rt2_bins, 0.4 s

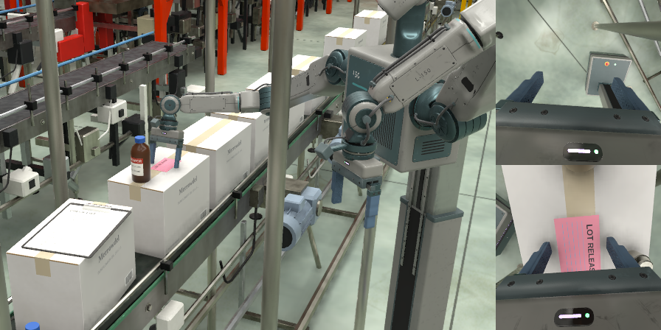R 500 -704 274, 20 19 -96, 68 -73 -1, 88. L 450 377 582, 0 0 -100, 0 -100 0, 110. Camera 1172 1369 1178, -40 -83 -39, -90 42 3

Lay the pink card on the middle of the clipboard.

0 127 128 127 128 128 128 67 128 128 128 128 128 128 0
